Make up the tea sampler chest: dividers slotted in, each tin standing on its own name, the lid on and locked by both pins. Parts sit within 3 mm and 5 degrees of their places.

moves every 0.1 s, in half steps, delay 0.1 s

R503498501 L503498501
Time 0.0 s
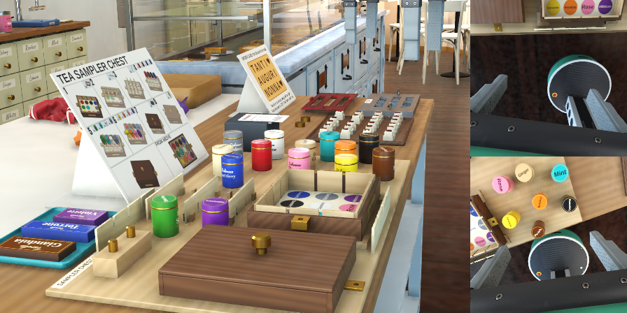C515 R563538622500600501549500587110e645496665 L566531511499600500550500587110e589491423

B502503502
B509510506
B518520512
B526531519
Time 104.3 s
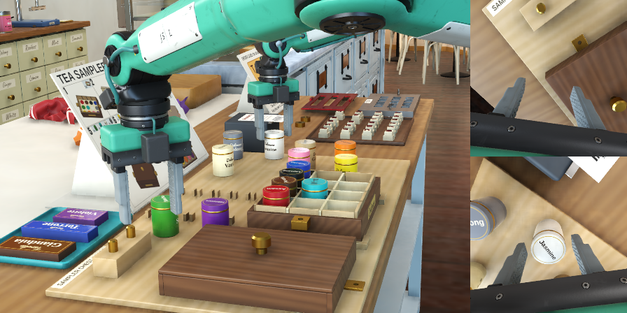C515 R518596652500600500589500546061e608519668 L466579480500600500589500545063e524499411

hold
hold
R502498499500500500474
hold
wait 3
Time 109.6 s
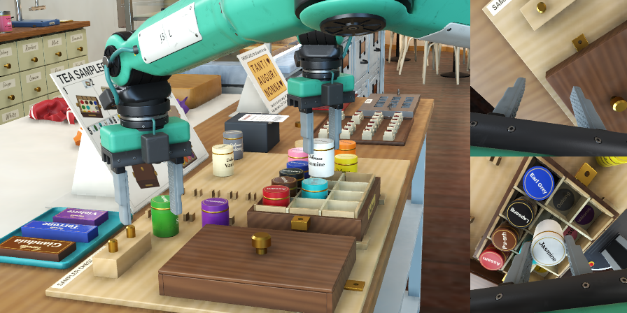C515 R534580555500600501589500546043e572507638 L466579479500600500589500545063e524499411

R503560501
R503540501
R503522501
R503512501
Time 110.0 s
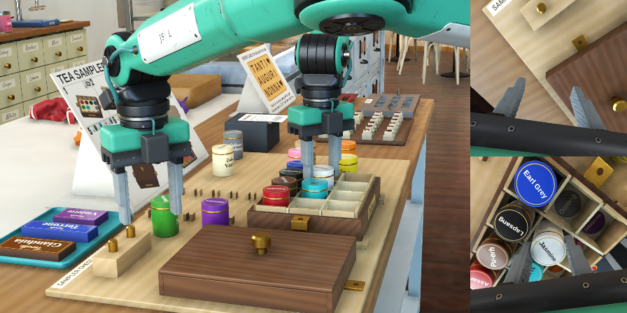C515 R534592555500600500589500546043e571514638 L466580479500600500589500545063e524499411

hold
R501500502500500500512
hold
hold
hold
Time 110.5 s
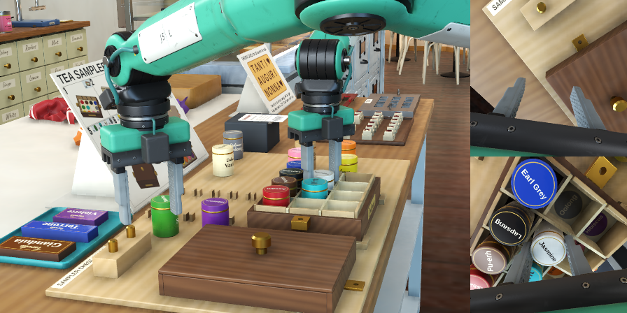C515 R534594555500600500589500546043e570515638 L466579479500600500589500545063e524499411

hold
hold
hold
hold
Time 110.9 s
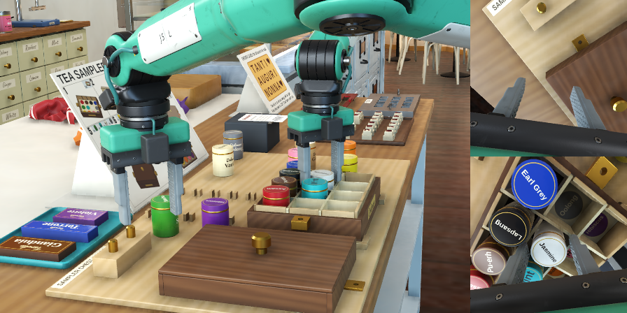C515 R534594555500600500589500546055e570515638 L466579479500600500589500545063e524499411

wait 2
R503482501
R500464504
R492446524
R484442550e529468531
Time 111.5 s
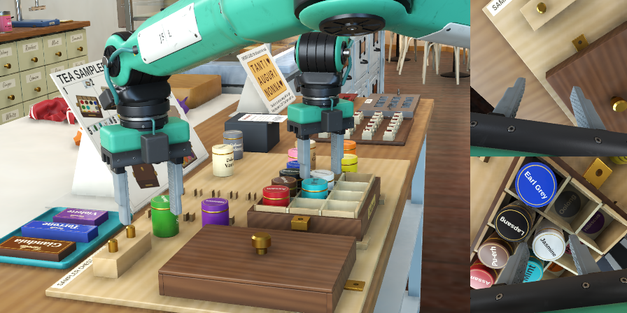C515 R534589556500600500589500546055e571513638 L466580479500600500589500545063e524499411

R473460581e540478541
R464484601500500500503e547492549
R461500607
R459498608
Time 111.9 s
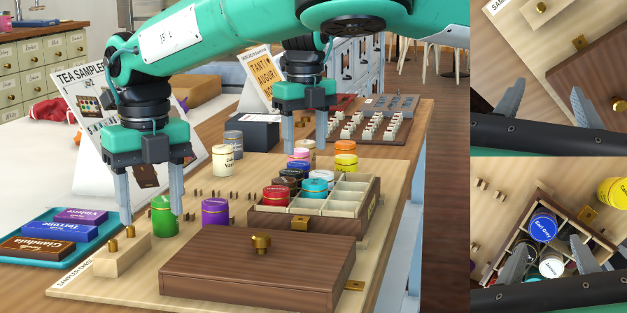C515 R527583573500600500589500546058e579509646 L466580480500600500589500545063e524499411

R460498610
R460498610
R459498608
R459500608
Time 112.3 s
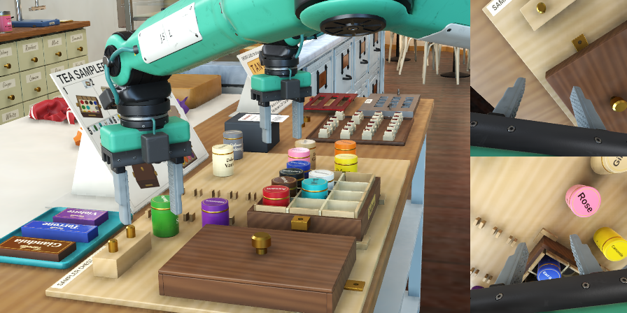C515 R518583595500600500589500546058e587511654 L466579479499600500589500545063e524499411

R460498605e515506512
R461498607500500500503e510504508
R459498608e505506504
R461500607e497510499
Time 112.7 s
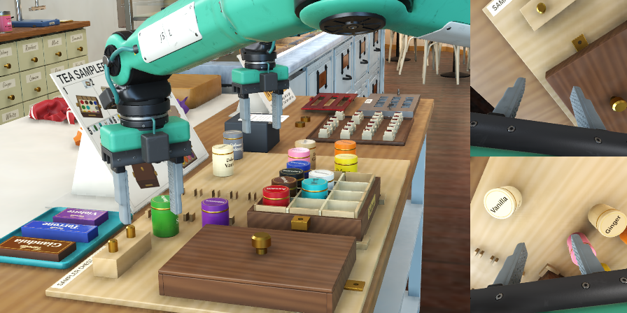C515 R509583617500600499589500546061e592512658 L466579480499600500589500545063e524499411

R459498608
R461498607
R462500602
R463502596
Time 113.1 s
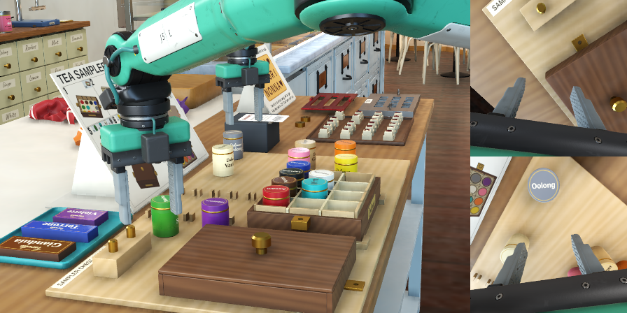C515 R500583640500600499589500546061e592514658 L466579480499600500589500545063e524499411

R472506572
R482510547
R492510521
R498506508
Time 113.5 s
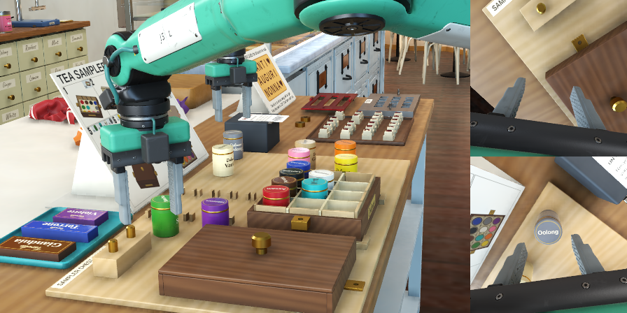C515 R494585654500600499589500546061e588517655 L466579480499600500589500545063e524499411

R501502502
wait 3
R502498499
hold
R501498497
hold
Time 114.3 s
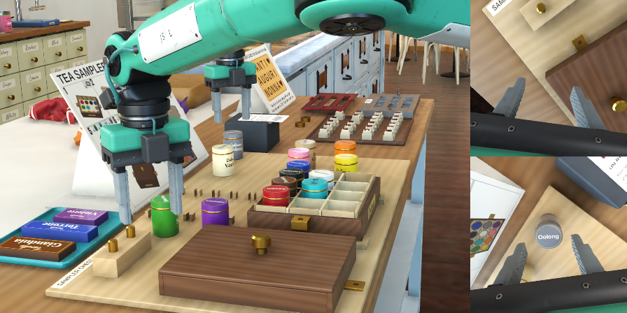C515 R494585654500600500589500546061e587517655 L466579480499600500589500545063e524499411

hold
hold
R503510498
R503522498
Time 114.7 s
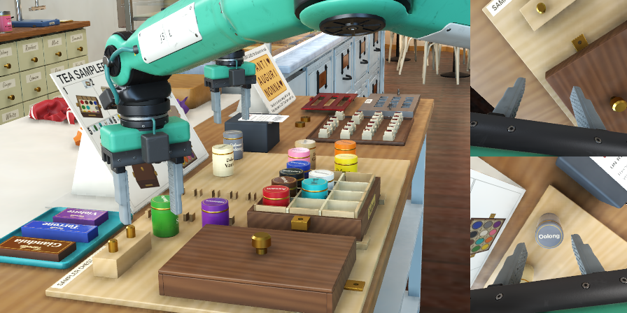C515 R494585654500600500589500546061e587517655 L466579480500600500589500545063e524499411

R503536501
R503542501
R504538500
R502524499
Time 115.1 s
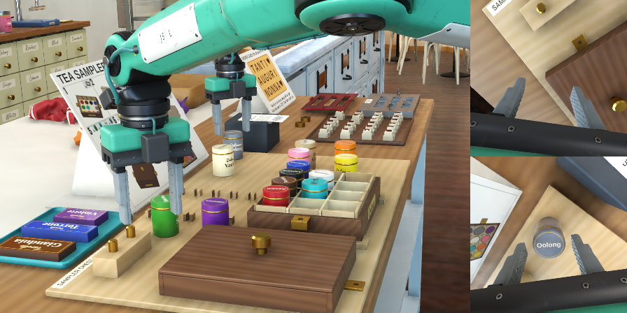C515 R494592654500600500589500546061e587521655 L466579480500600500589500545063e524499411

R502512499
R502506499
hold
hold
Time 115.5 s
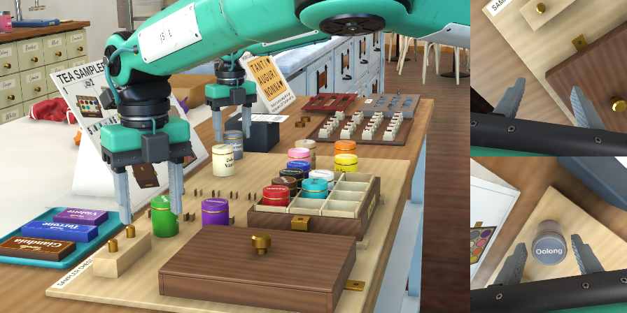C515 R494596654500600500589500546061e586523654 L466579480499600500589500545063e524499411

R503498501501500502474
hold
hold
hold
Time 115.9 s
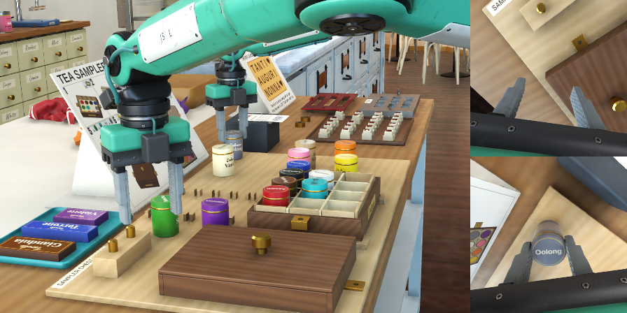C515 R494596654499600500589500546043e587523655 L466579480500600500589500545063e524499411

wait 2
R503480498
R503458498
R503426498
R506404491e502452499
R518404468
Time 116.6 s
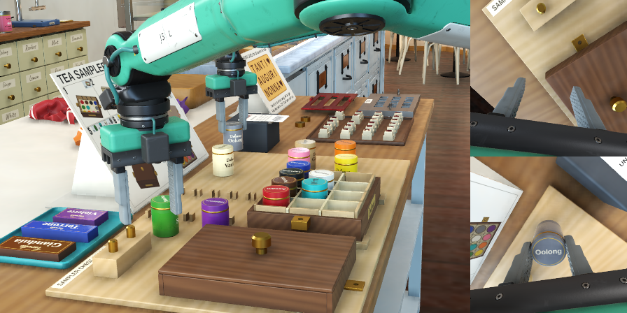C515 R494589654499600501589500546043e588519655 L466579480500600500589500545063e524499411

R533422439
R544454416499500498500
R550480403
R555498395
